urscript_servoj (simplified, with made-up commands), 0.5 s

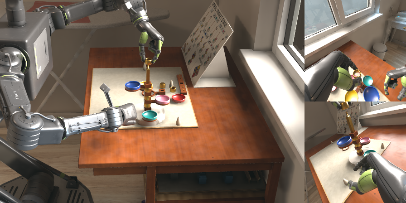R joints 75 64 -91 109 138 -37 -6, 395 -110 82, -46 67 -59, 82 57 0, 19, tips 15 23 124, 15 71 125, 7 43 74, -10 40 66, -21 39 60. L joints 101 35 -80 102 85 -62 66, 499 -1 256, -12 -45 -88, -97 26 0, 11, tips 15 -30 124, 15 -65 125, 7 -45 63, -10 -42 56, -22 -42 51. Torso joints 294. Base. Camera 608 -1557 982, -5 86 -50, 100 7 2
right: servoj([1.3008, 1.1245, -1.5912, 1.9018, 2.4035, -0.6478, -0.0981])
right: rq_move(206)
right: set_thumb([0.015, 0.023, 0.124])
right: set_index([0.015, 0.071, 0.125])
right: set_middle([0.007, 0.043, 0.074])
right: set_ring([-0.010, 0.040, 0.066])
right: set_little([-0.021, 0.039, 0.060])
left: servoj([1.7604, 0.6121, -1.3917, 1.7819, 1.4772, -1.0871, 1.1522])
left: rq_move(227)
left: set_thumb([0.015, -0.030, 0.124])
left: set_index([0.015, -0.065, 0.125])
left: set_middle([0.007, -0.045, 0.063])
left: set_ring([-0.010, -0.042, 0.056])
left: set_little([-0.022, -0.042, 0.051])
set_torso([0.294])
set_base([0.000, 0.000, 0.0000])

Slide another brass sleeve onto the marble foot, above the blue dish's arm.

right: rq_move(205)
right: set_thumb([0.016, 0.023, 0.124])
left: servoj([1.7043, 0.6316, -1.4109, 1.8233, 1.4157, -1.0417, 1.1778])
left: rq_move(255)
left: set_thumb([0.016, -0.040, 0.122])
left: set_index([0.017, -0.054, 0.123])
left: set_ring([-0.011, -0.042, 0.056])
left: set_little([-0.021, -0.041, 0.051])
set_base([0.000, 0.000, -0.0001])
